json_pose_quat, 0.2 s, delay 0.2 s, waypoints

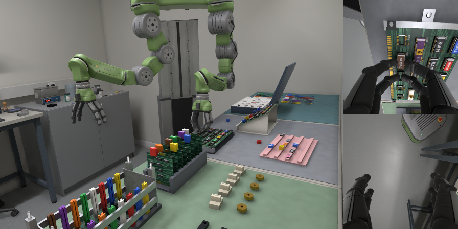R 228 -519 140, 0 0 -100, 57 82 0, 126, tips 18 -74 147, 18 74 147, -18 74 147, -18 -74 147. L 273 6 42, 10 -10 -99, 72 70 0, 13, tips 18 14 147, 18 -15 147, -18 -9 145, -18 8 144. Base. Camera 1348 -353 425, -95 19 -26, 21 98 -6
{"right": {"position": [0.228, -0.519, 0.140], "rotation": [0.002, -0.300, -0.954, -0.001], "gripper": 0.126, "thumb": [0.018, -0.074, 0.147], "index": [0.018, 0.074, 0.147], "middle": [-0.018, 0.074, 0.147], "ring": [-0.018, -0.074, 0.147]}, "left": {"position": [0.273, 0.006, 0.042], "rotation": [0.064, 0.388, 0.919, -0.027], "gripper": 0.013, "thumb": [0.018, 0.014, 0.147], "index": [0.018, -0.015, 0.147], "middle": [-0.018, -0.009, 0.145], "ring": [-0.018, 0.008, 0.144]}, "base": [0.000, 0.000, 0.000]}

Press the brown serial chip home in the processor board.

{"right": {"rotation": [0.002, -0.297, -0.955, -0.003]}, "left": {"position": [0.272, 0.006, 0.042], "rotation": [0.064, 0.392, 0.917, -0.028], "gripper": 0.020, "thumb": [0.018, 0.017, 0.147], "index": [0.018, -0.017, 0.147], "middle": [-0.018, -0.012, 0.145], "ring": [-0.018, 0.012, 0.144]}}
